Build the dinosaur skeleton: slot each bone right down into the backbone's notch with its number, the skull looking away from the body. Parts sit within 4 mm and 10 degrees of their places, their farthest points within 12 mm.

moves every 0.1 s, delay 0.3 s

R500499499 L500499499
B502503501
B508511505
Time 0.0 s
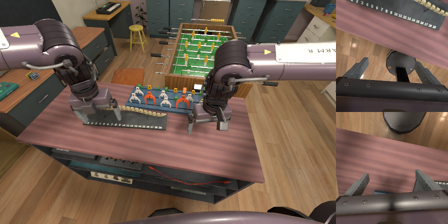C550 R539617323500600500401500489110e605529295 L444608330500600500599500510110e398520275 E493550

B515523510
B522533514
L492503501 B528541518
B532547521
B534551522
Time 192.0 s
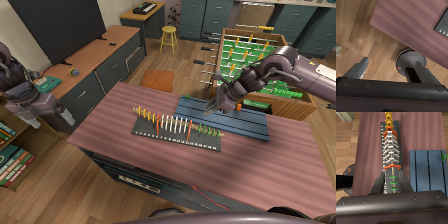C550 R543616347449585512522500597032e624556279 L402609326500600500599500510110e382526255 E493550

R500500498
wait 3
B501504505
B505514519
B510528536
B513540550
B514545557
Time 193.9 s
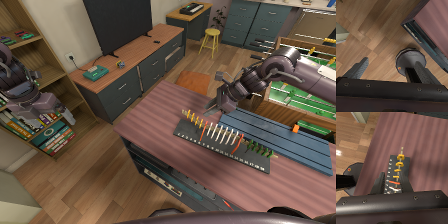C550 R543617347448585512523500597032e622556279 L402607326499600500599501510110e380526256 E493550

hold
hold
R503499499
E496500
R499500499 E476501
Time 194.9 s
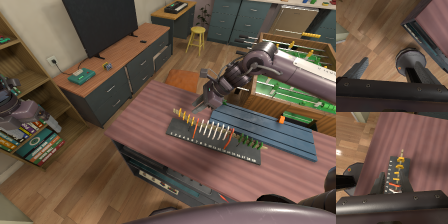C550 R527617351448585505509500600032e617556295 L390609311500600500597500524110e381526238 E486550

E426503
hold
hold
hold
hold
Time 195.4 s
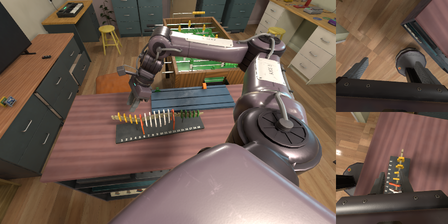C552 R462616346453585477457500590032e568555344 L365608242500600500571500570110e394526174 E455551

hold
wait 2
R504499503500504500504
R509499507501508499500
R517499514501512498500
R525499521501516498500
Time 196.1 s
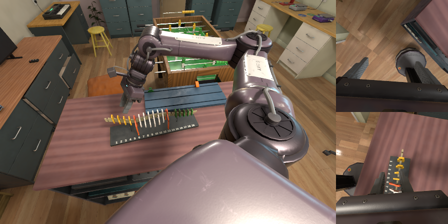C552 R458616345453585476454500589032e564555347 L365608237500600500569500573110e397526171 E453551

R530500527501517498500
R533500529500517497500
R534500530500518497500
R533499530501518497500
R533499530500517497500
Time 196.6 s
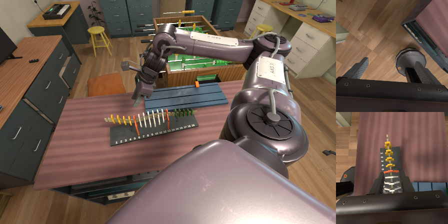C552 R470616356452587490479500598036e574555342 L365608237500600500569500573110e396526171 E453551

R533500530500517497500
R534500530500518497500
R534499530500518497500
R533499530500517497500
R533499530500517498500
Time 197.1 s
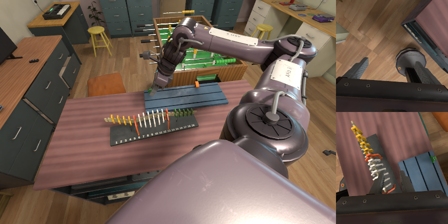C552 R489616373456590506513500599036e584554336 L365608237500600500569500573110e396526171 E453551

R534500529499518498500
R534500529499518497500
R534501530499518497500
R533503529499517498500
R533508529499517498500
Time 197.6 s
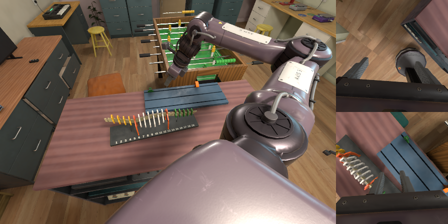C552 R507616390465592518546501589036e590553331 L365608237500600500569500573110e396526171 E453551

R533514529498518497500
R533520529498518497500
R533523529499518498500
R533525529499517498500
R534525529498517498500
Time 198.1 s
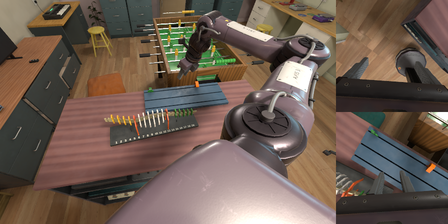C552 R526622407476594524573501568036e589553332 L365608237500600500569500573110e396526171 E453551

R533525529498518499500
R532524528498518499500e478506515
R530522526498517499500e473506516
R525517523499517499500e471508517
R518513515499514499500e474507514
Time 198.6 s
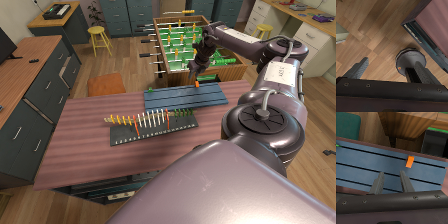C552 R544636423488596526592501540036e582556337 L365608237500600500569500573110e396526171 E453551

R511507508499509499500
R505501503500504499500
hold
hold
hold
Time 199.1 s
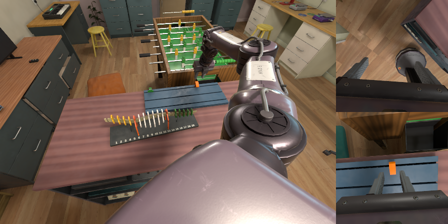C552 R555644433496597525599500516036e570559343 L365608237500600500569500573110e396526170 E453551

hold
hold
R499499498
R498498497
hold
hold
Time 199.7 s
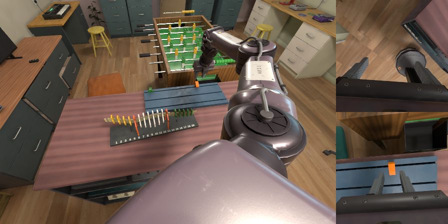C552 R555644433496597525599500516036e569559344 L365608237500600500569500573110e396526170 E453551

hold
R500506500
R500515502
R500523505500501500500
R500526506
R499523504
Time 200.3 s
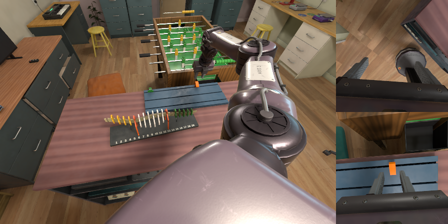C552 R555645433496597525599500516036e569560344 L365608237500600500569500573110e396526171 E453551

R499517503501500500464
R500510501
R500504499
hold
hold
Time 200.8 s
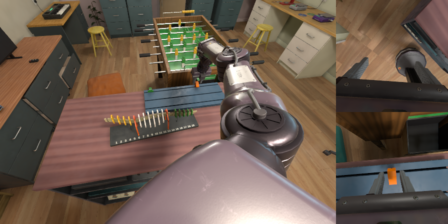C552 R555658437496597525599500515036e556568347 L365608237500600500569500573110e396526170 E453551

hold
hold
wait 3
R500499496
hold
hold
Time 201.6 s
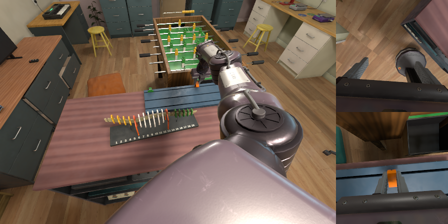C552 R555660437496597526599500515019e552569348 L365608237500600500569500573110e396526170 E453551

R501493496
R500486496
R500474496
R498463494500502500500
R491458489500506501500
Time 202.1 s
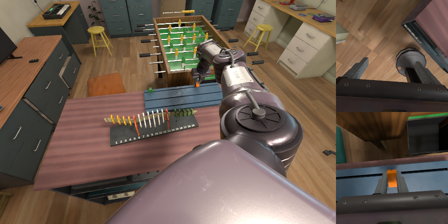C552 R555658437496597526599500515019e555568347 L365608237500600500569500573110e396526170 E453551

R483458483500509501500
R476460478499511500500
R470463475499511500500
R468465474500511500500
R469467474500510500500
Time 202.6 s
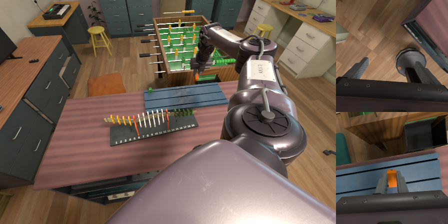C552 R549638432498596526600500505019e569558344 L365608237500600500569500573110e396526170 E453551

R475474478499508500500
R481481483499506500500
R483484486500505500500e492488504 Le499500503
R483484487500505500500e492480502
R480483483500507500500e489474503
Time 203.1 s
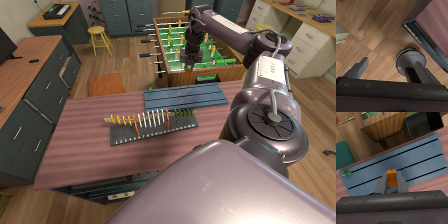C552 R534621420503597526599500486019e574554342 L365608237500600500569500573110e396526171 E453551

R474483477499509500500e486471503
R471483474500510500500e484472503
R467490470500512500500e479475504
R463496467500514500500e473478505
R460498466500514500500e469480505
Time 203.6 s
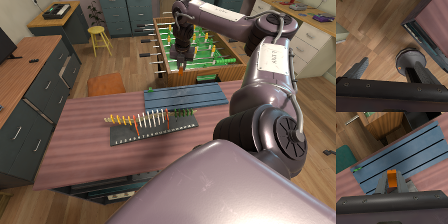C552 R522613411507597525596500473019e570544343 L365608237500600500569500573110e396526170 E453551

R459498466499514500500e465480504
R459499466499514501500e463482503
R460499465500514501500e460485502
R460499465500514500500e457487500
R460499466500514500500e455489498
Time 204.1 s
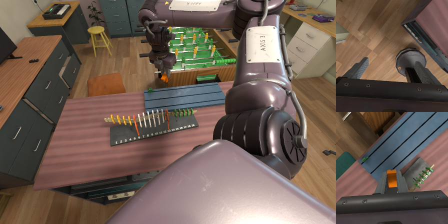C552 R501611394513597522586500449019e557532345 L365608237500600500569500573110e396526171 E453551

R460499466500514500500e454490495
R460499466499515501500e452488491
R459499466499515501500e451485485
R460499466500514501500e450483479
R461498466500514500500e452491479
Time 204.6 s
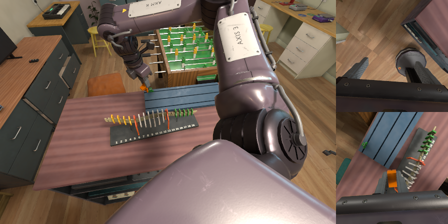C552 R478611376519596518570500428019e535524344 L365608237500600500569500573110e397526170 E453551

R461498466500514500500e453498478
R461500467500514500500e455502477
R462500468500514501500e457504475
R465500470500514501500e461506474
R472499475500513500500e466507475
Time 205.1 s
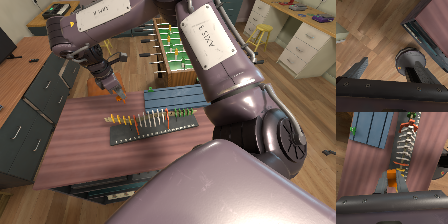C552 R455611357523596512547500412019e510518335 L365608237500600500569500573110e397526171 E453551

R481499483499510500500e476507481
R490499491499506501500e485505488
R498499497500503501500
hold
hold
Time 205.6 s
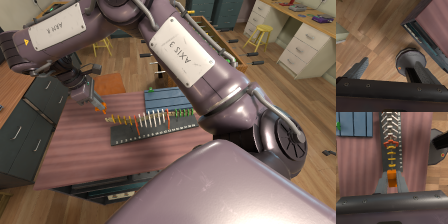C552 R439611344525596506526499403019e492520322 L366608237500600500569500573110e397526171 E453551

hold
hold
hold
R503500501
R504501502
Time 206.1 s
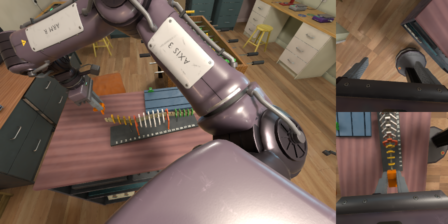C552 R438611344525597506524500403019e491520321 L366608237500600500569500573110e397526171 E453551

hold
hold
hold
R502506500
R502513500
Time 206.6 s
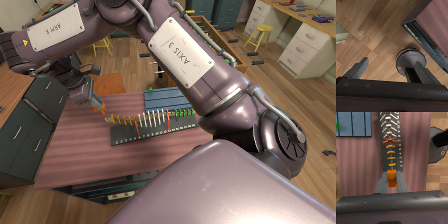C552 R438611344525597506525500403019e491520322 L366608237500600500569500573110e397526171 E453551

R502518500
R502519500
R502516500
R502511500
R502508499
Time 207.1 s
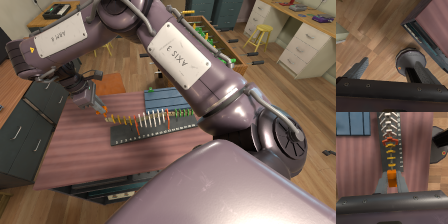C552 R438617344525597506525500403019e491522323 L366608237500600500569500573110e397526171 E453551

R502507499
R502507500
R502508500
R502506500
hold
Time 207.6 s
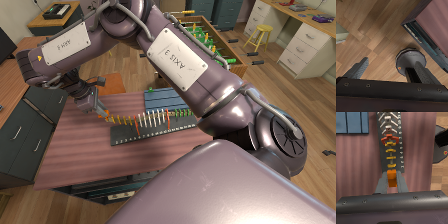C552 R438623345525597506524500403019e490526324 L366608237500600500569500573110e397526171 E453551

hold
hold
R501503500
R501505500
R502505500
R503505500
